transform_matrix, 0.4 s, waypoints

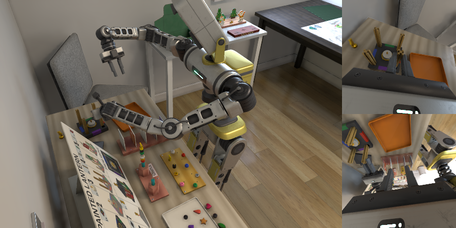R 374 -339 256, -9 56 -82, -99 -15 1, 32. L 524 -245 128, 12 -81 -57, -99 -14 -1, 14. Base. Camera 678 885 1003, -34 -69 -64, -89 45 -1
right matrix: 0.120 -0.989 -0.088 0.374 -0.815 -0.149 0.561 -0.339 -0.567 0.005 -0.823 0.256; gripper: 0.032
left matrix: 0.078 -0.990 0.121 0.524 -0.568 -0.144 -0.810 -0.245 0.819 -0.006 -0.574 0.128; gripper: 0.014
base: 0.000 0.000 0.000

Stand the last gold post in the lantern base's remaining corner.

right matrix: 0.119 -0.990 -0.081 0.374 -0.810 -0.144 0.569 -0.340 -0.574 -0.002 -0.819 0.256
left matrix: 0.078 -0.990 0.121 0.523 -0.568 -0.144 -0.810 -0.243 0.819 -0.005 -0.574 0.124; gripper: 0.000
base: -0.001 0.000 0.000
